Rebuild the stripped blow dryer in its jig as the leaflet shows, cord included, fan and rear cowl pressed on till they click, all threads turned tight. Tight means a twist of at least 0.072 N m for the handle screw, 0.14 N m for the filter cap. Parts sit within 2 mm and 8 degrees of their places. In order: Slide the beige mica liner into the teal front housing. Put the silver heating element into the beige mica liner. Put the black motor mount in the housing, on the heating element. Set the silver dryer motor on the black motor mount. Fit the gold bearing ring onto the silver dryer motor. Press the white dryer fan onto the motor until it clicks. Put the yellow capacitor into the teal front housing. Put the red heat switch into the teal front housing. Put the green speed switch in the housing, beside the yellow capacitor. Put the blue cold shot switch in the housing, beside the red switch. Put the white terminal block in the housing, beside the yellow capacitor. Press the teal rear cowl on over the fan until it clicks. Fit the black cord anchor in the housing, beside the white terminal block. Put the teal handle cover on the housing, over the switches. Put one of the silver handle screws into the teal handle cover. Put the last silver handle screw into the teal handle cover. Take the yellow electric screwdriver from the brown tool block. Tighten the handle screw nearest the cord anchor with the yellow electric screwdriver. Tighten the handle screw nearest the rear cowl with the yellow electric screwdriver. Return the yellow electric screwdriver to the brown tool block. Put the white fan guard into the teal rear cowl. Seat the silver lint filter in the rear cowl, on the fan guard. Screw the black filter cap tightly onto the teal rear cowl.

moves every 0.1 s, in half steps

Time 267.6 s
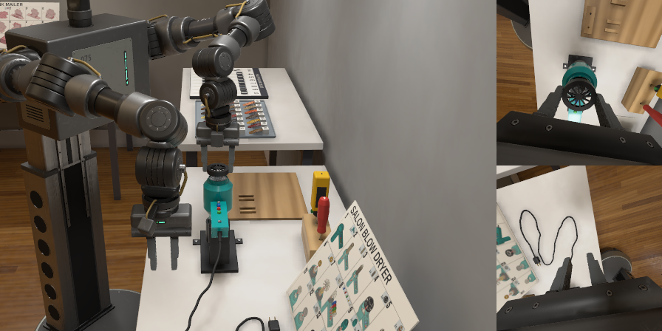C526 R465667483500600500400500493029e413585516 L486669597500600499600500497058e507578650

L498504501500500500500
hold
L500500500
hold
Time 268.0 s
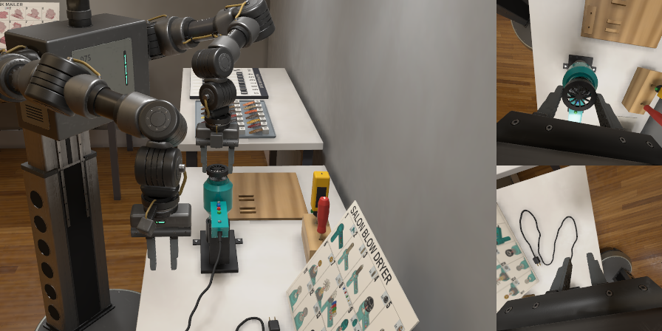C526 R465667483500600500400500493029e413585516 L485669597500600500600500497058e508578650

hold
hold
L500510500515500501500
L502520499526500501500e463498445
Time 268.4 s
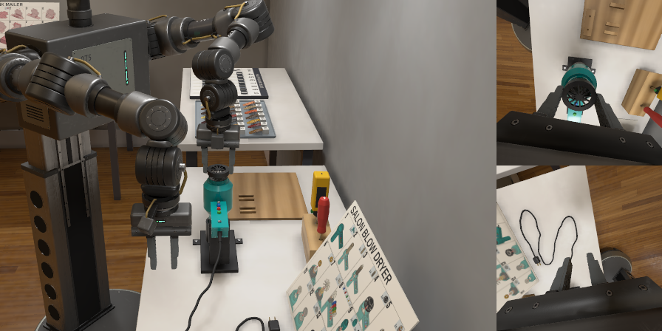C526 R465666483500600500400500493029e413585516 L486671598499600505600501498058e507578649

L501520497523500500500e462492448
L501514497e475488473
L500506506
L498502513
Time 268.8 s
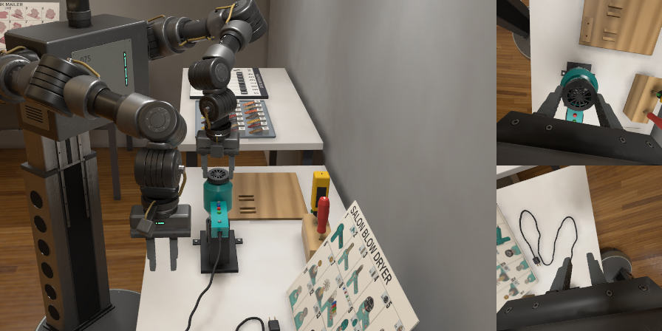C526 R464667483500600500400500493029e413585516 L486673598500599513600501497058e501577642

L502500510492500501500
L501502504485500501500
L500504500483500500500
L500504500485500499500
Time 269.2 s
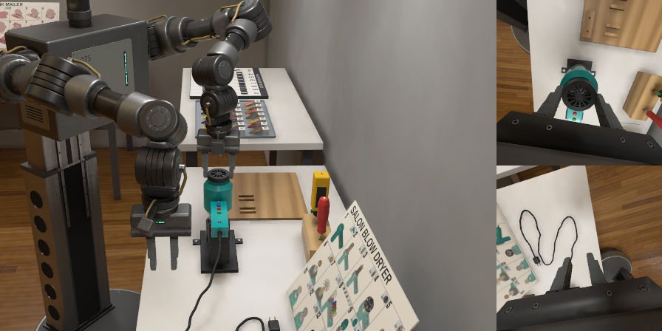C526 R465667483500600500400500493029e413585516 L486674598500600504600501498058e505577647

L500506500489500500500
L500506500
hold
L500502500499500498500
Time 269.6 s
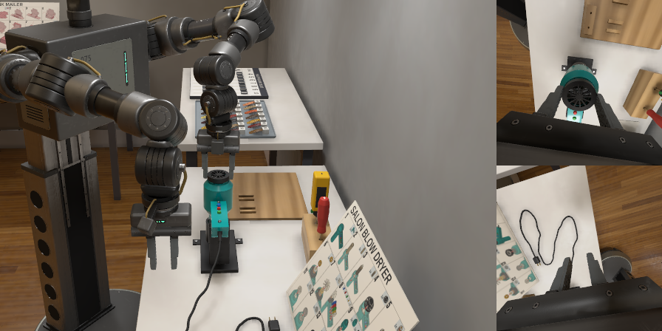C526 R465667483500600500400500493029e413585516 L486674598500600500600500498058e507578649

L500502500
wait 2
L502502499500500500500
L500502500500506500500
L500502500500544500500
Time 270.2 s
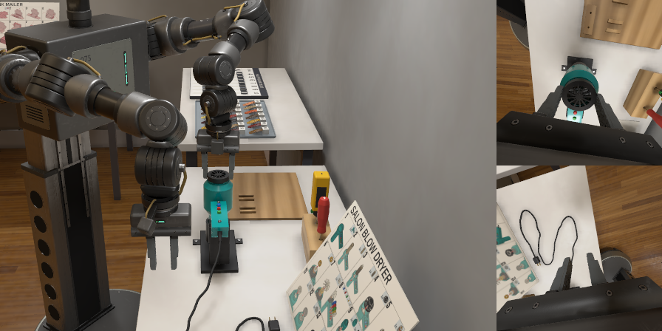C526 R464667483500600500400500493029e413585516 L486674598500600500600500497058e507578649

L500502500500584500500e492484495
L500502500500610500500
L500502500500618500500
L502502499500618500500e487478494
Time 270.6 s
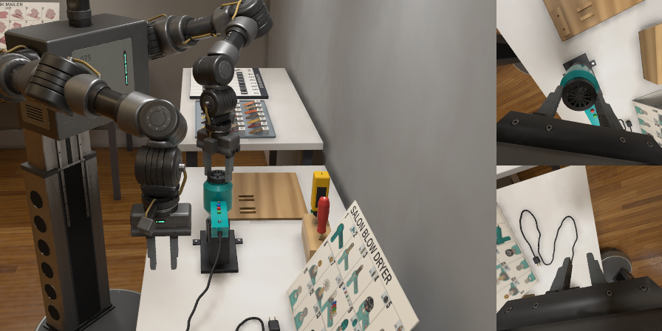C526 R464667483500600500400500493029e413585516 L486674598500600500577500437058e505575648

L502502499500616500500
L500502500500616500500
L500502500499616498500e485478493
L500502500500616500500
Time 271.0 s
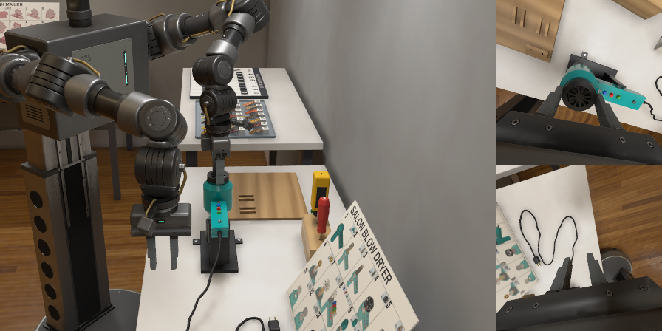C526 R465667483500600500400500493029e413585516 L486675598500600500509500400058e503571647

L503502501500616500500
L503502501500618500500e484480491
L503502501499616498500
L500502500499616498500e494494496
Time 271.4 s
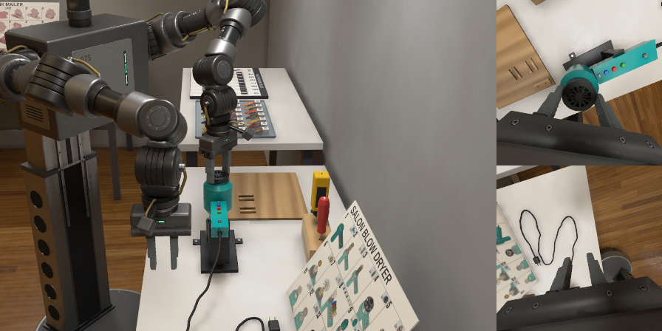C526 R465667483500600500400500493029e413585516 L486675598500600500436500423058e500567646

L500502500499616498500
L503502501500616500500e502504499
L503502501500618500500e502504499
L500502500500618500500
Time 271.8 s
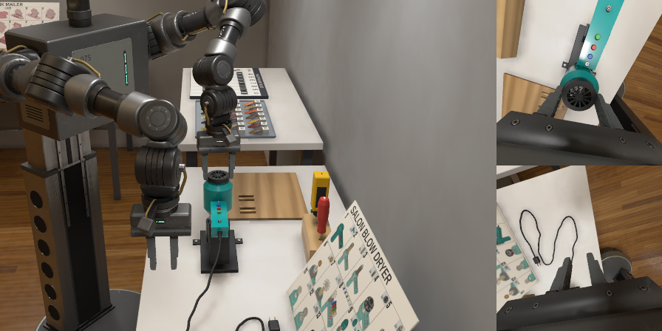C526 R465667483500600500400500493029e413585516 L486675598500600500400500491058e500567646

L500502500499618498500e503504501
L500502500499616498500
L503502501500616500500
L503500501500618500500e500502500
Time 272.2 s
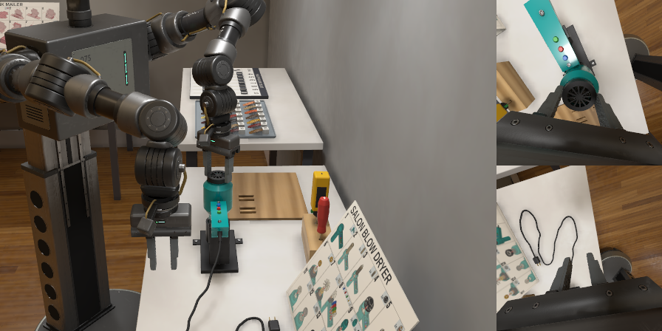C526 R465667483500600500400500493029e413585516 L486675598500600500423500564058e499566646

L502500499499618498500
L500500500499616498500e507508502
L500500500500616500500
L500500500500616500500
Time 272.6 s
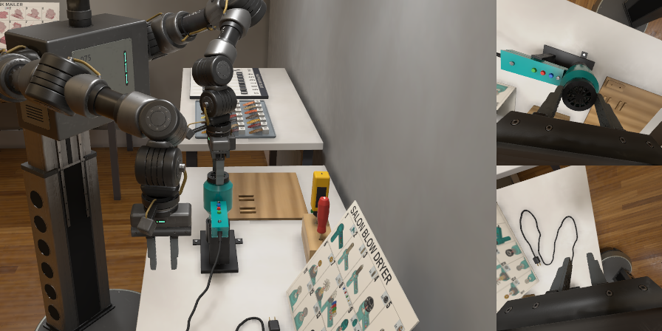C526 R465667483500600500400500493029e413585516 L486675598500600500492500600058e500567646

L500500500500610500510
L500500500500574500500
L500500500500532500500
hold
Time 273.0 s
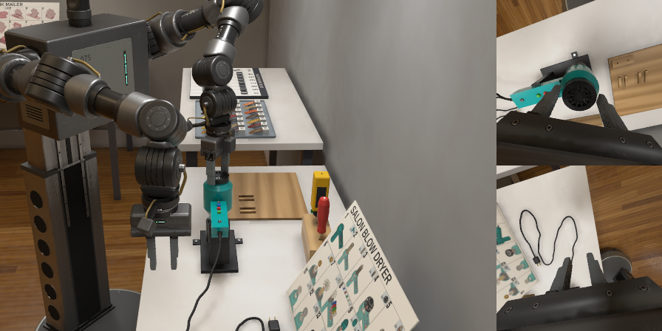C526 R465667483500600500400500493029e413585516 L486675598500600500543500590068e498565645

hold
hold
hold
L500500500500454500500
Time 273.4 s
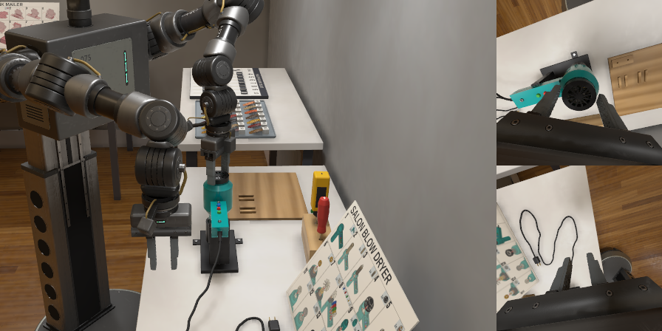C526 R465667483500600500400500493029e413585516 L486675598500600500541500591068e498565645

L500500500500408500500
L500500500498382501500
L500500500500380500500
L501500502500378500500e514518508
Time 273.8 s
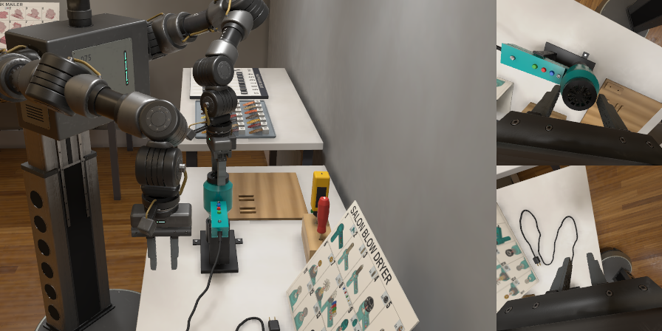C526 R465667483500600500400500493029e413585516 L486675598500600500465500594068e502569647

L500500500500378500500
L500500500500378500500
L498500501500380500500
L500500500500380500500
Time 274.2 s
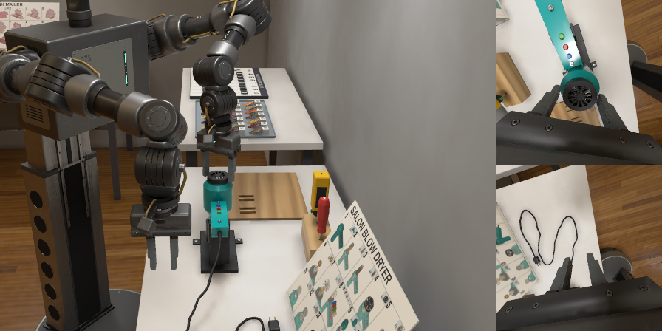C526 R465667483500600500400500493029e413585516 L486675598500600500408500538068e504573648

L500500500500380500500e510518503
L500500500500376500500
L498500501500376500500
L498500501500378500500
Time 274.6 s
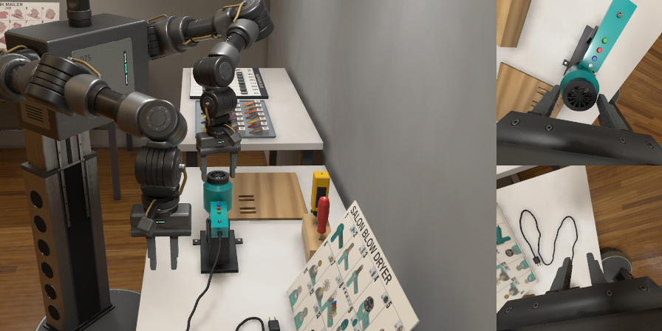C526 R465667483500600500400500493029e413585516 L486675598500600500410500457068e507577649

L500500500500378500500
L500500500500378500500e508518504
L500500500500376500500
L500500500500378500500
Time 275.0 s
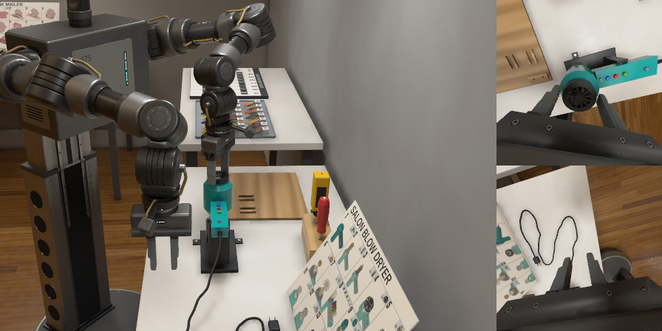C526 R465667483500600500400500493029e413585516 L486675598500600500470500405068e508582650

L500500500500378500500e499500498
L501500502500378500500
L500498500500378500500e499500498
L498500501501376502500e497496499
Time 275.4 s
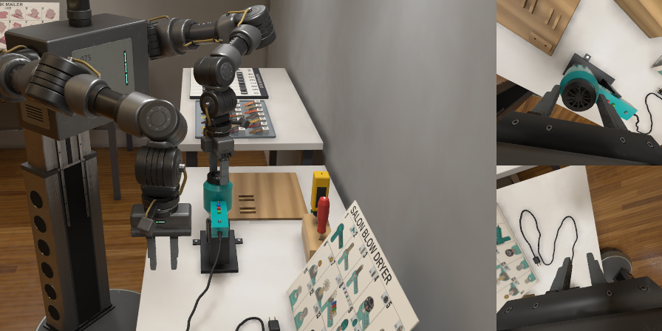C526 R465667483500600500400500493029e413585516 L486675598500600500550500413068e509583650

L500500500500386500500
L500500500500424500500e497496499
L500500500500466500500
hold
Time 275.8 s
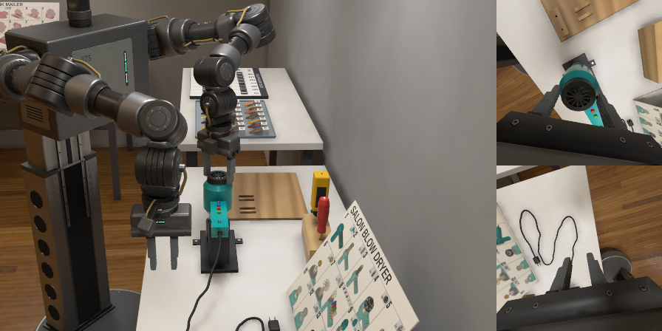C526 R465667483500600500400500493029e413585516 L486675598500600500582500443068e508582650

L499500503500500500495
hold
L500498500500500500495
hold
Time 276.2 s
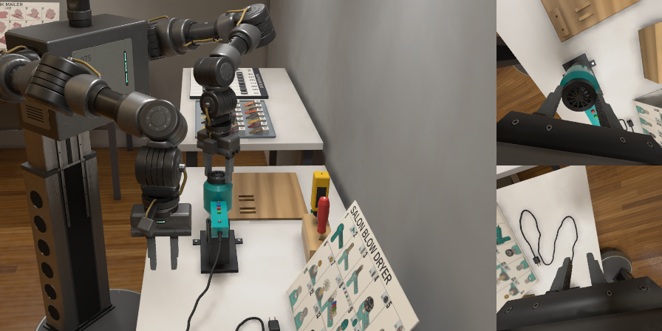C526 R465667483500600500400500493029e413585516 L486675598500600500582500443059e508582650

L500498500500500500495
hold
L500498500500508500495
L500500500500544500504
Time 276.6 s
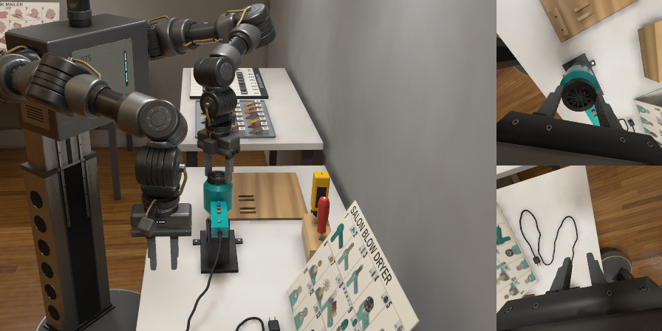C526 R465667483500600500400500493029e413585516 L486675598500600500580500440058e508582650

L500500500500586500500
L500500500500612500500
L500500500500618500500e490476495
L500500500500618500500
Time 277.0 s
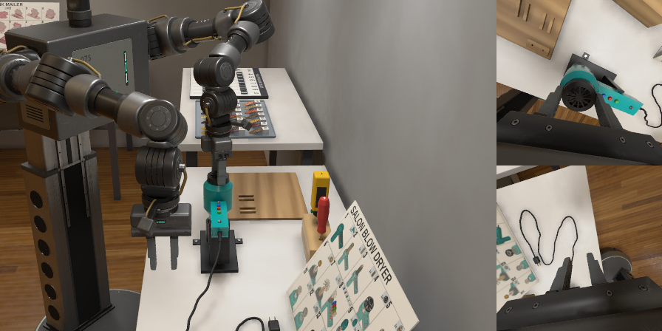C526 R465667483500600500400500493029e413585516 L486675598500600500519500402058e507579649

L500500500500618500500
L500500500500618500500
L500500500500618500500e487476494
L501500502500618500500
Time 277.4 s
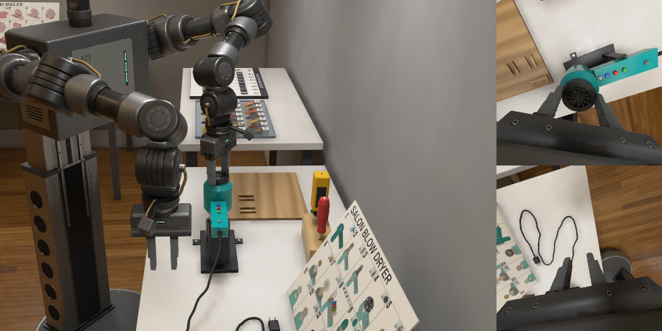C526 R465667483500600500400500493029e413585516 L486675598500600500443500418058e505575648

L499500503500618500500
L499500503499620498500
L501500502500618500500e482476492
L501500502500618500500
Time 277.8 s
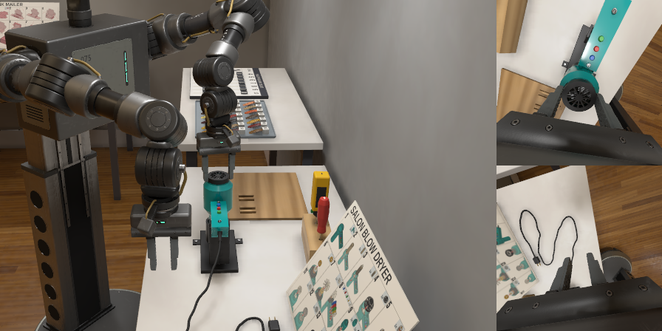C526 R465667483500600500400500493029e413585516 L486675598500600500401500484058e503571647

L501500502500618500500
L501500502499618498500
L501500502499618498500e494492496
L501500502500618500500
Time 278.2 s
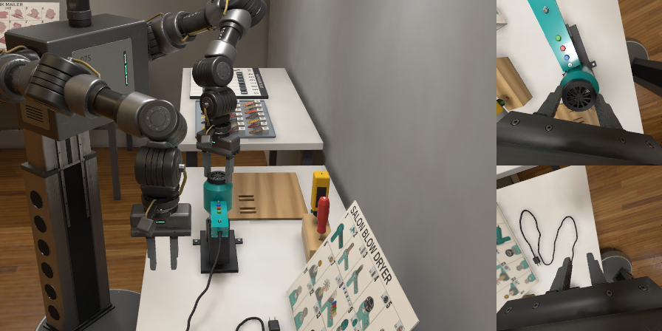C526 R464667483500600500400500493029e413585516 L486675598500600500420500560058e500568646

L503500501500618500500e497496497
L503500501499618498500e500502500
L501500502499618498500
L500500500500618500500
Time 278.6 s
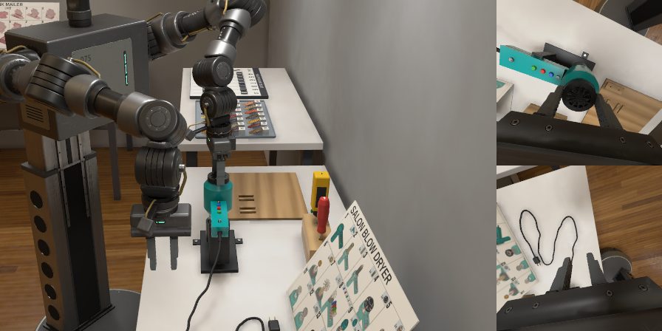C526 R465667483500600500400500493029e413585516 L486675598500600500486500599058e500567646

L502500499500614500500
L500500500500588500500
L500500500499558498500
L500500500500528500500
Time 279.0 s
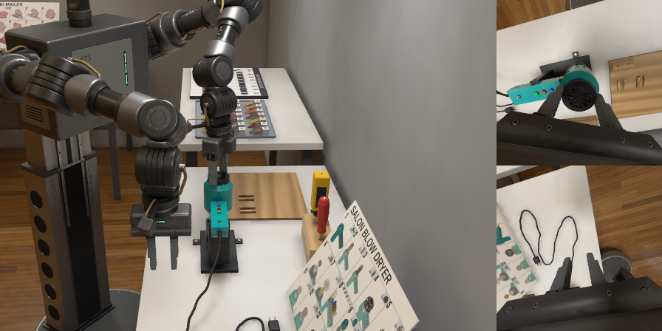C526 R465667483500600500400500493029e413585516 L486676598500600500538500593058e498565645

L500500500500512500500
hold
hold
L500500500500502500510
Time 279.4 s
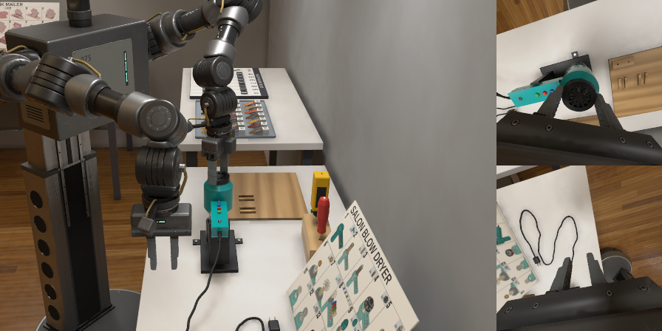C526 R465667483500600500400500493029e413585516 L486676598500600500540500592058e498565645

hold
hold
hold
L501496502
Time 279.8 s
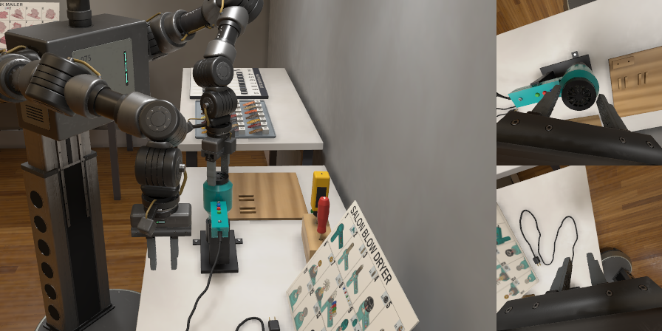C526 R465667483500600500400500493029e413585516 L486676598500600500540500592068e498565645

L500476506
L497456516
L494456549
L492470584
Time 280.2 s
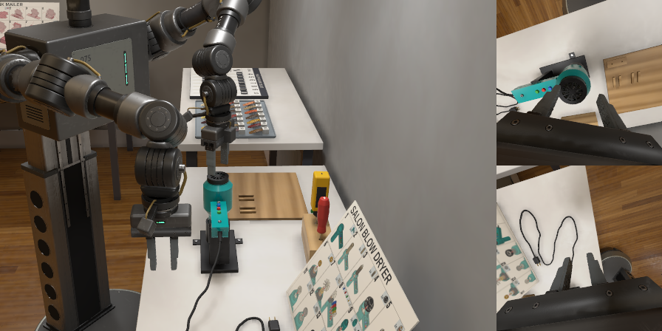C526 R464667483500600500400500493029e413585516 L485669604500600500540500592068e498559649

L491480610500498500500e532476582
L493484613e539488588
L492484612e537492591
L491486603500498500500e537504591
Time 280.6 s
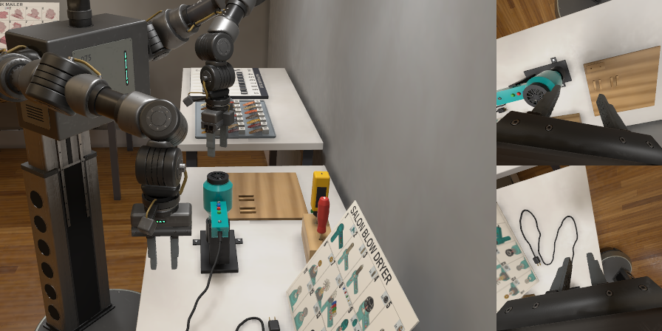C526 R465667483500600500400500493029e413585516 L484665626500600499539501592068e505556666

L492498582e532514569
L495510557
L498512529
hold
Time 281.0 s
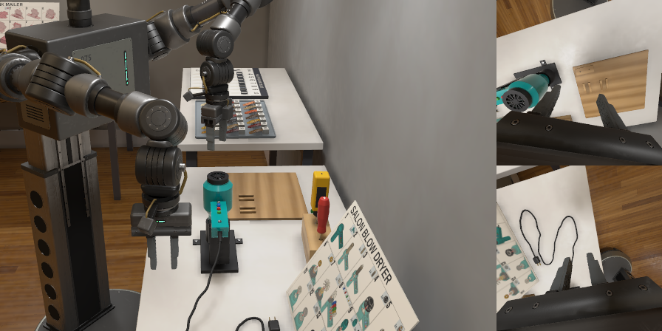C526 R465667483500600500400500493029e413585516 L483666636500600499539501592068e509558676

hold
hold
hold
hold
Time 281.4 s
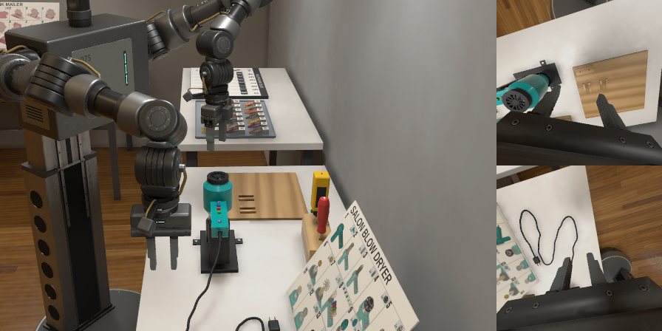C526 R465667483500600500400500493029e413585516 L483666635500600500539500592068e509558676

hold
hold
hold
hold
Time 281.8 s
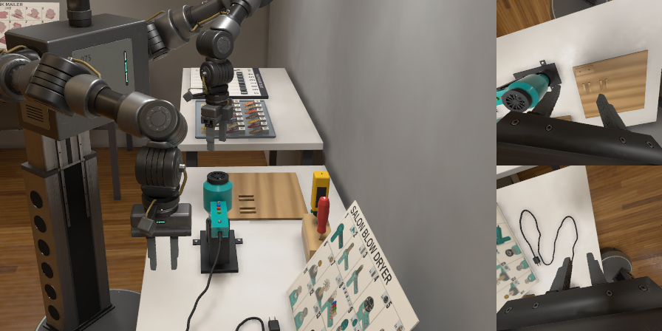C526 R465667483500600500400500493029e413585516 L483666635500600500539500592068e509558676

hold
hold
hold
hold
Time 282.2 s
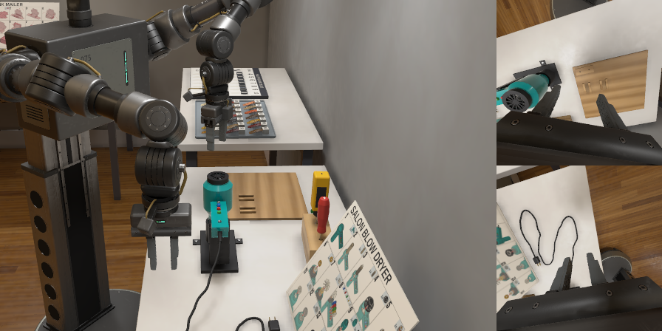C526 R465667483500600500400500493029e413585516 L483666635500600500539500592068e509558676

done
